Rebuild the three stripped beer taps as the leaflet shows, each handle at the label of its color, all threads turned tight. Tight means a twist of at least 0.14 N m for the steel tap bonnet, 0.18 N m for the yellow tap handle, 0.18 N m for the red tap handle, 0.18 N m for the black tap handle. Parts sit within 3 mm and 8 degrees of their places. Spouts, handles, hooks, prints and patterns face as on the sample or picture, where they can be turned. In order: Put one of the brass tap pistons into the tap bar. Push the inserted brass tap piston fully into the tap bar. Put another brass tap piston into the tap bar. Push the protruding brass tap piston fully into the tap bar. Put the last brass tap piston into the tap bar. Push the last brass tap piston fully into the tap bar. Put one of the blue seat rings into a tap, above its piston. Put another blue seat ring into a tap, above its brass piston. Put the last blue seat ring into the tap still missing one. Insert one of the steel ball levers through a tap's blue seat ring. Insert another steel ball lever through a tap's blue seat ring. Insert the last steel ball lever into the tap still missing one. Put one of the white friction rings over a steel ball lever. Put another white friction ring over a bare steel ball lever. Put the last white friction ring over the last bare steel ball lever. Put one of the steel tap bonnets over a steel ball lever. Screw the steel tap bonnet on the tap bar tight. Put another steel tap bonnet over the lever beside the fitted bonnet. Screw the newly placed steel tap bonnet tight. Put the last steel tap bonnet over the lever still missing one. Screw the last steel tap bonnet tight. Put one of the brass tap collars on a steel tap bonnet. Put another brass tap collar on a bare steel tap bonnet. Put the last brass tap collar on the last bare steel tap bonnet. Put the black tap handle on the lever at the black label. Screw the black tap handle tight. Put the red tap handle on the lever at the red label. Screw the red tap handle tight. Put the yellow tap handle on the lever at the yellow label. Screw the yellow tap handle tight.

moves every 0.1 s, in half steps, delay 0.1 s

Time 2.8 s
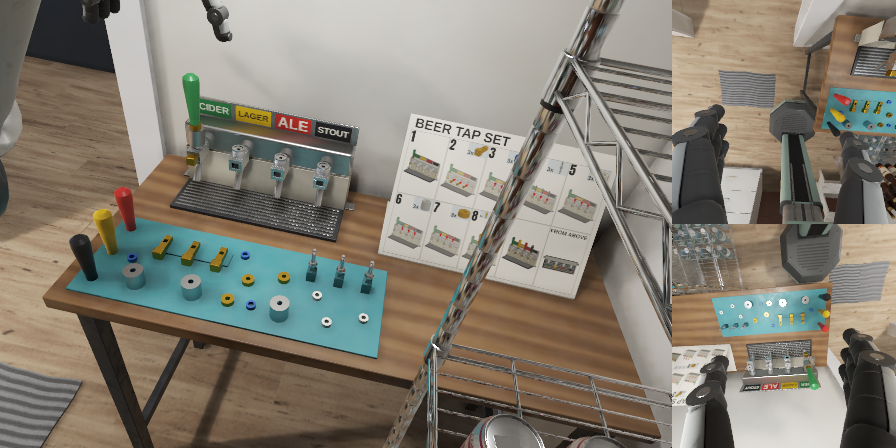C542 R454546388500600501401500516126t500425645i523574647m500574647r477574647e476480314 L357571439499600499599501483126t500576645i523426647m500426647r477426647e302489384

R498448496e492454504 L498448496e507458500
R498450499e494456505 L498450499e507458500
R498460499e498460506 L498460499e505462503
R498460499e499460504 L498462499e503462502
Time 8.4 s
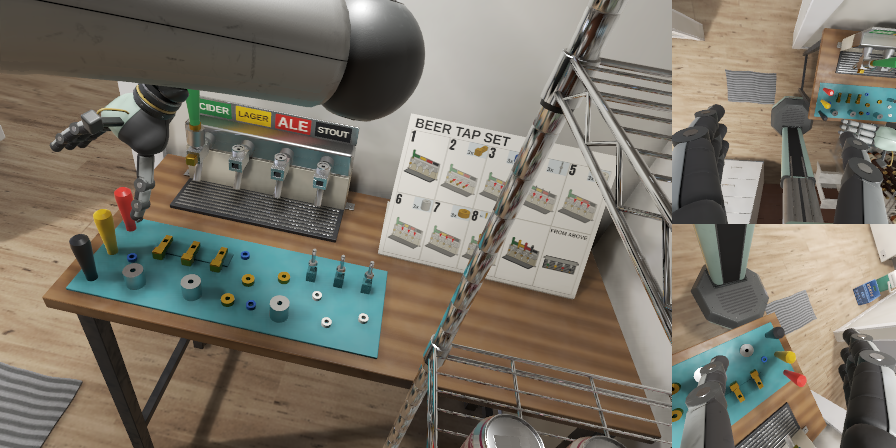C542 R423613390448584488421457544126t500425645i523574647m500574647r477574647e508535344 L357535439499600499599501483126t500576645i523426647m500426647r477426647e302453385

R485532511509484472500e464474574
R497528512509484472500e464470567
R504526512509484472500e462468563
R513520513511486473500e466464554
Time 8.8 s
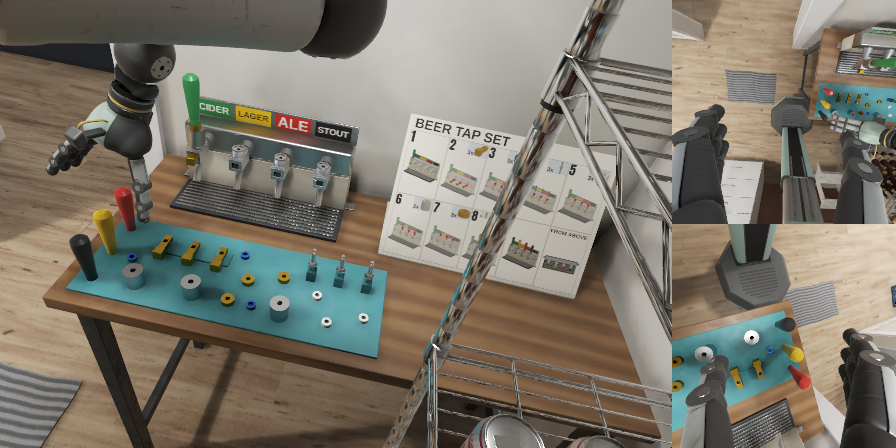C542 R422620393465593488410471533126t500425645i523574647m500574647r477574647e503531355 L356536439499600499599501483126t500576645i523426647m500426647r477426647e302453385

R517516514511488473500e465466548
R521512515510490475500e466468542
R524508519510490478500e470468537
R525506517509492480500e472470530
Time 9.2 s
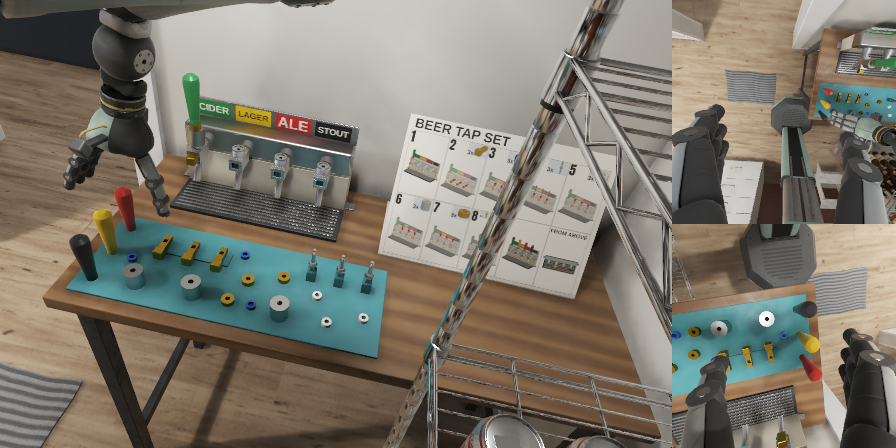C542 R427623397484599493404486523126t500425645i523574647m500574647r477574647e496523366 L357535439499600499599501483126t500576645i523426647m500426647r477426647e302453385

R521500515508494484500e480472523
R520500514507494486500e479476520
R516502508506496487500e484484516
R512498508504496491500e487488513
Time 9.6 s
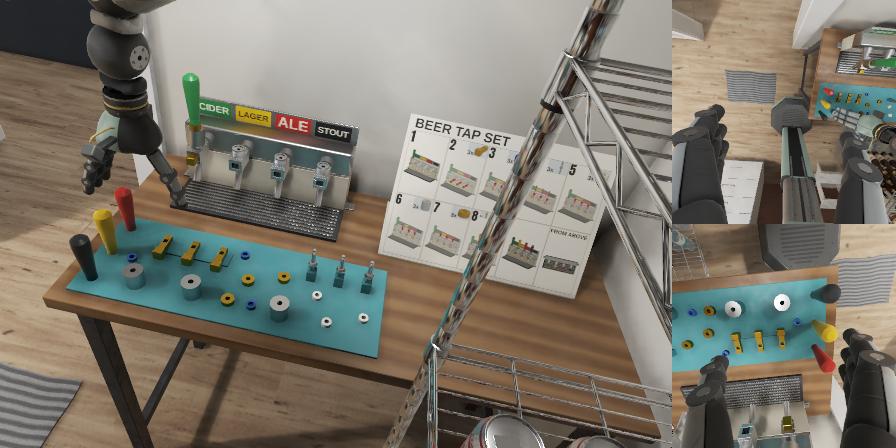C542 R433624401498600499402498518126t500425645i523574647m500574647r477574647e490516371 L356535439499600499599501483126t500576645i523426647m500426647r477426647e302453385

R508498503502498494500e489492509
R503498499
hold
hold
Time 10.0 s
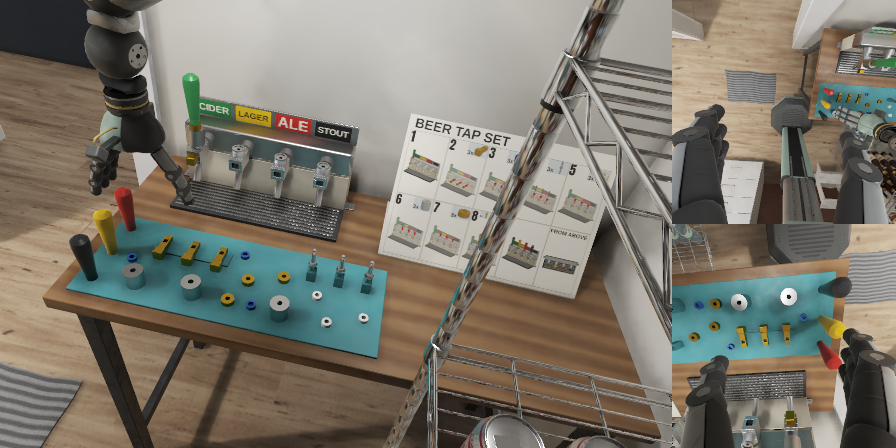C542 R434624402500600500401500517126t500425645i523574647m500574647r477574647e489515372 L356535439499600499599501483126t500576645i523426647m500426647r477426647e302454384

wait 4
R498498496
hold
hold
R498506499t500501500i500499500m500499500r500499500
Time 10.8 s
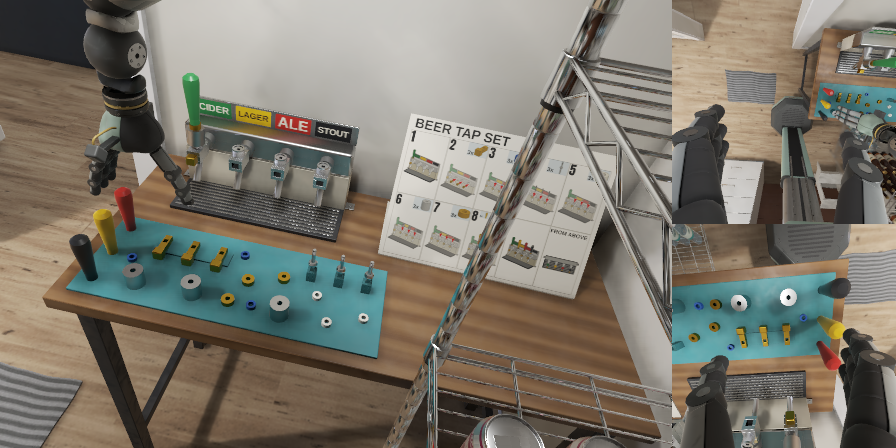C542 R433624402500600500401500517126t500425645i523574647m500574647r477574647e489515372 L356535439499600499599501483126t500576645i523426647m500426647r477426647e302454385

R498516499t500504500i500496500m500496500r500496500
R499520497t500508500i500492500m500492500r500492500
R499520497t500510500i500490500m500490500r500490500
R499524497t500510500i500490500m500490500r500490500
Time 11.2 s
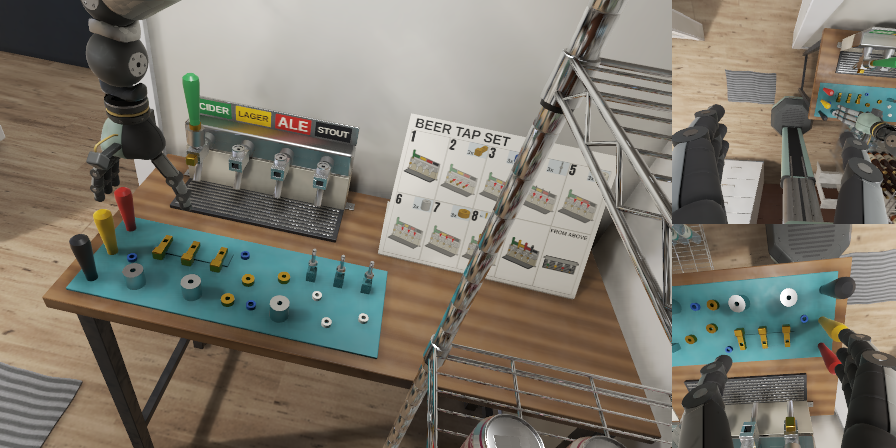C542 R433628402500600500401500517119t500430645i523567647m500567647r477567647e489517373 L356535439499600499599501483126t500576645i523426647m500426647r477426647e302454385

R499530497t500508499i500490499m500490499r500490499
R498532499502500501500t500507499i500490499m500490499r500490499
R498534499t500506500i500489500m500489500r500489500
R499536497t500507500i500489500m500489500r500489500
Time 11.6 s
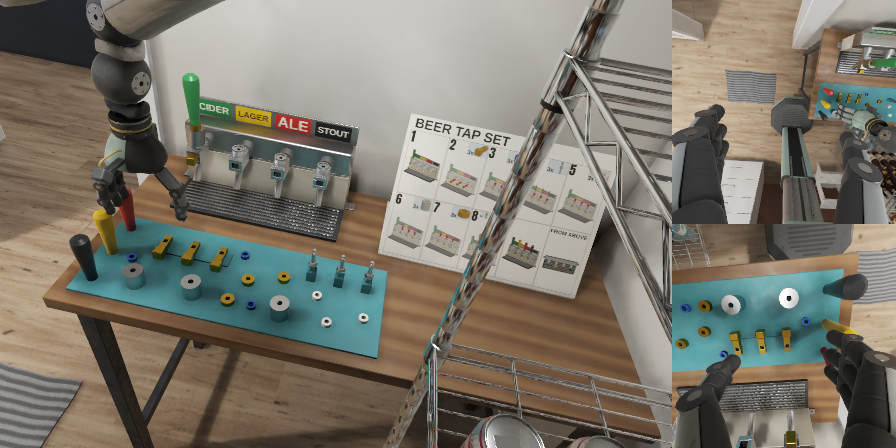C542 R433636402500600500401500517094t500441645i523553646m500553646r477553646e488522373 L356535439499600499599501483126t500576645i523426647m500426647r477426647e302454384

R499536497t500507500i500489500m500489500r500489500
R498534499t500509500i500489500m500489500r500489500
R499532497t500509500i500489500m500489500r500489500e487516508
R499532497t500510500i500488500m500488500r500488500
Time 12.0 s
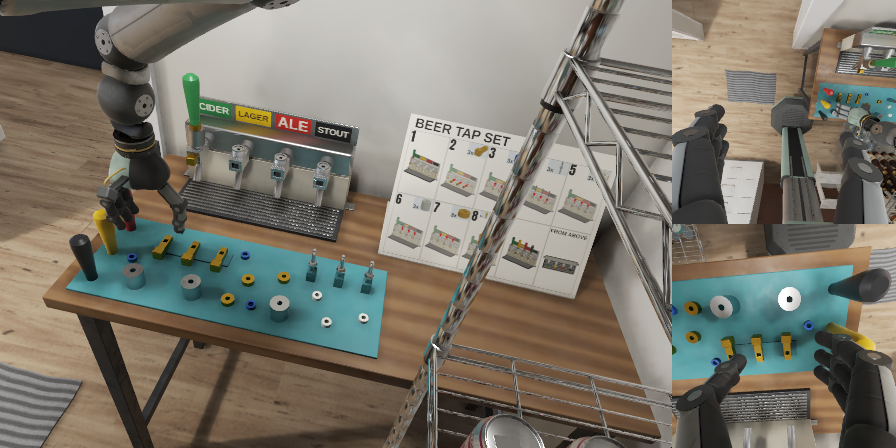C542 R433644402500600500401500517073t500449645i523540647m500540647r477540647e486527374 L356535439499600499599501483126t500576645i523426647m500426647r477426647e302454384

R499532497t500510500i500488500m500488500r500488500
R498528499t500510500i500488500m500488500r500488500
R499524497t500509500i500495500m500495500r500495500
R499520497t500510500i500495500m500495500r500495500
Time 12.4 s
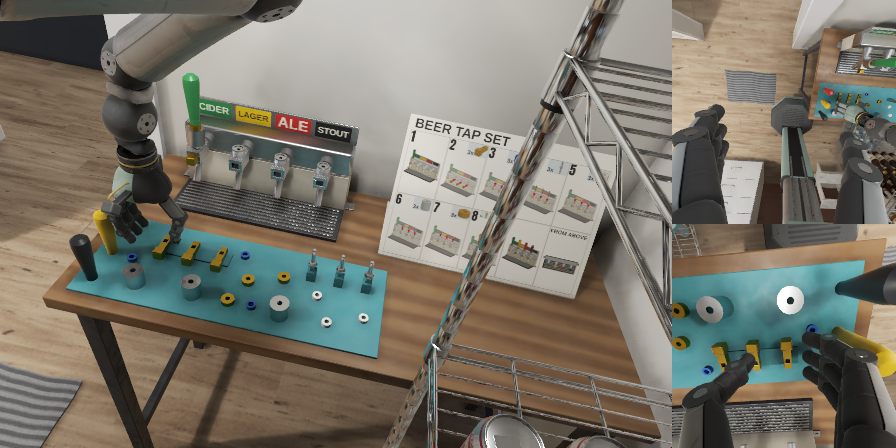C542 R433650402500600500401500517049t500460645i523527647m500527647r477527647e484531375 L356535439499600499599501483126t500576645i523426647m500426647r477426647e302454385

R499520497t500511499i500496500m500496500r500496500
R499518497t500512499
R498516499t500502499i500499500m500499500r500499500
R498512499t500505499i500496499m500496499r500496499
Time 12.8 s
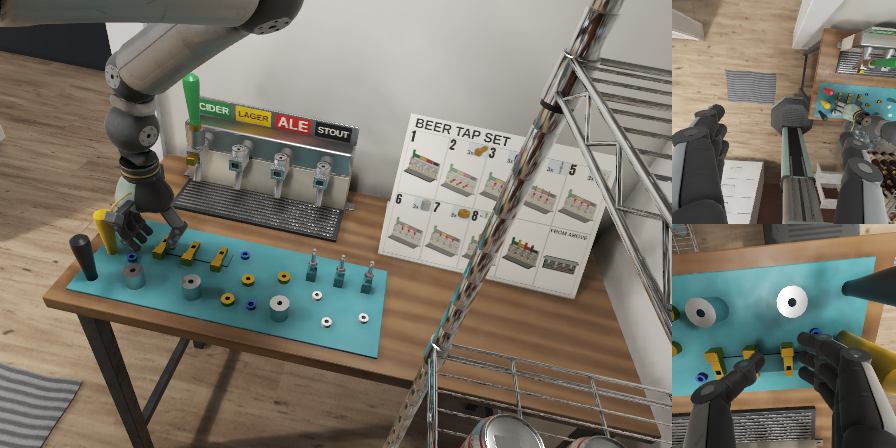C542 R433654402500600500401500517036t500470645i523523647m500523647r477523647e484533375 L356535439499600499599501483126t500576645i523426647m500426647r477426647e302454385

R499508497t500502500i500499500m500499500r500499500
R499508497t500504500
R498508499t500504501
Rt500503500i500499500m500499500r500499500
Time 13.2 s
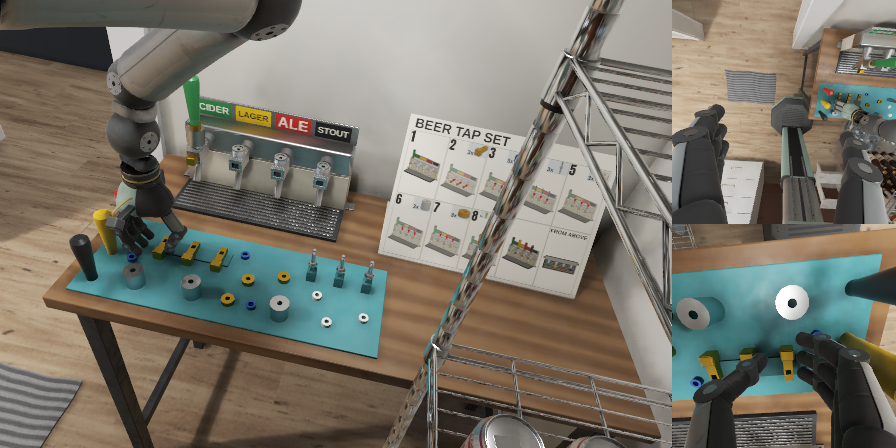C542 R433657402500600500401500517031t500473645i523522646m500522646r477522646e483536375 L356535439499600499599501483126t500576645i523426647m500426647r477426647e302454385

Rt500507498i500496499m500496499r500496499
R501498498t500501500i500501500m500501500r500501500
hold
hold
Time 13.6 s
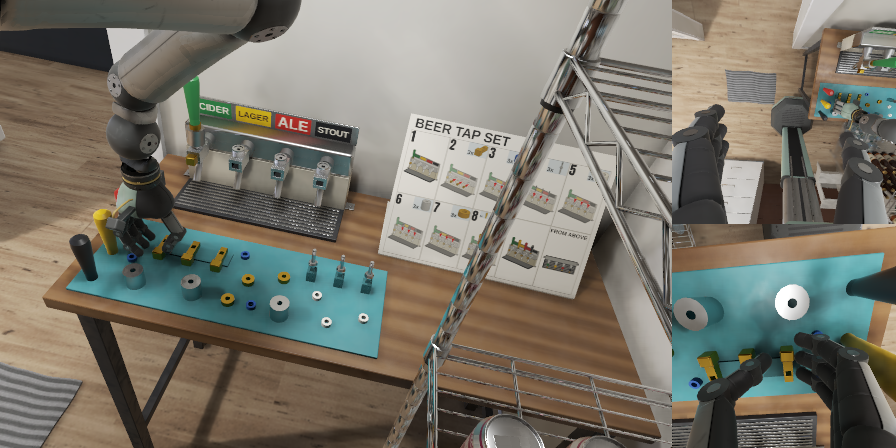C542 R433657402500600500401500517027t500476644i523521646m500521646r477521646e483536375 L356535439499600499599501483126t500576645i523426647m500426647r477426647e302454385

hold
R499514509
R498528518
R498530513
R498526503
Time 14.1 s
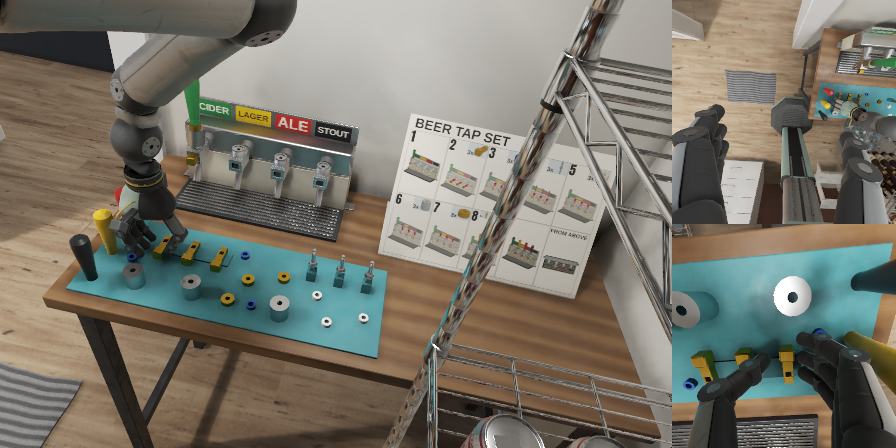C542 R433661404500600500401500517030t500475645i523523646m500523646r477523646e480539376 L356535439499600499599501483126t500576645i523426647m500426647r477426647e302454385

R499514497
hold
hold
hold
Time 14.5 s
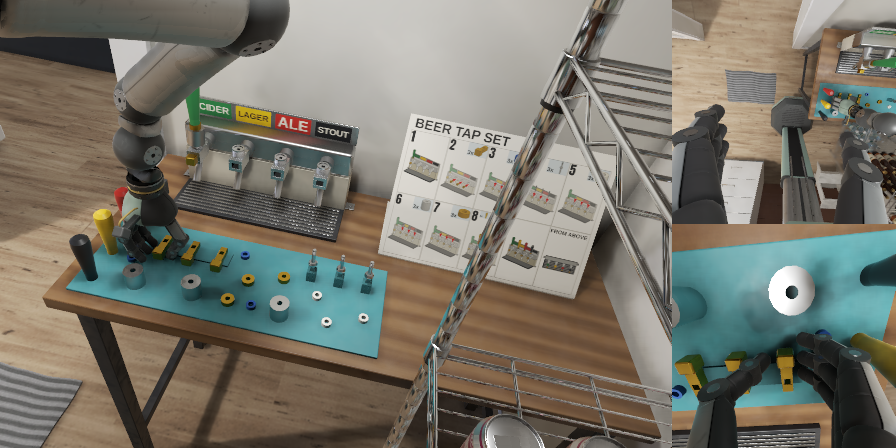C542 R433664404500600500401500517030t500475645i523523646m500523646r477523646e480540376 L356535439499600499599501483126t500576645i523426647m500426647r477426647e302454385

hold
Rt500501500i500499500m500499500r500499500
Rt500505500i500496500m500496500r500496500
hold
Ri500496500m500496500r500501500
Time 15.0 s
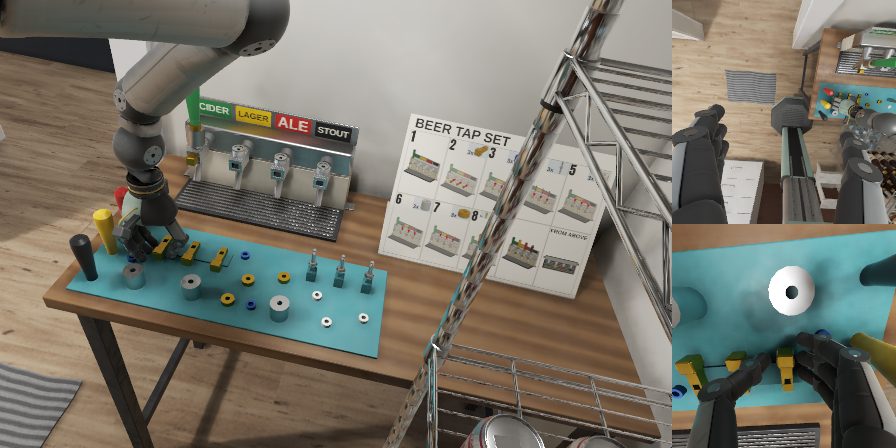C542 R433664404500600500401500517026t500477645i523521646m500521646r477522647e480540376 L356535439499600499599501483126t500576645i523426647m500426647r477426647e302454385

Rt500505500i500496500m500496500r500501500
Ri500496500m500496500
Rt500500501i500501500m500501500r500499500
Rt500508497i500496499m500496499r500494499
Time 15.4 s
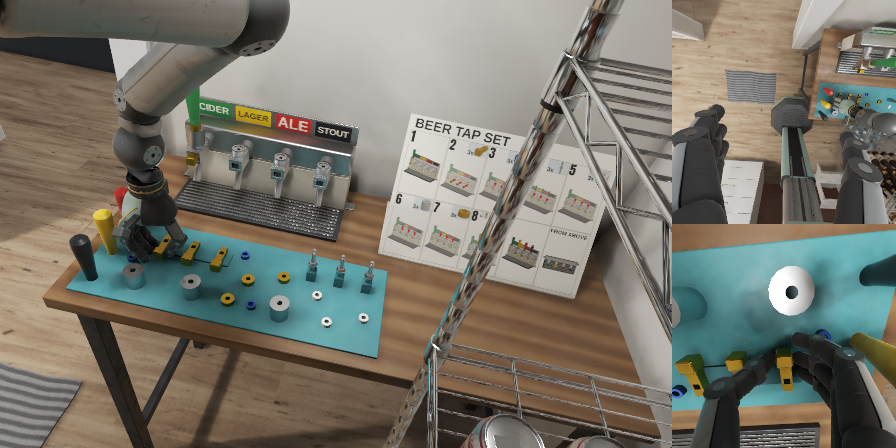C542 R433664404500600500401500517018t500482645i523516646m500517647r477523647e480540376 L356535439499600499599501483126t500576645i523426647m500426647r477426647e302454385

R498500499t500520490i500490496m500489496r500487496
Rt500530483i500484493m500483493r500481493
R503494499501500498500t500524487i500488495m500482493r500483494
R511474498t500519490i500494498m500476491r500483494e506478502
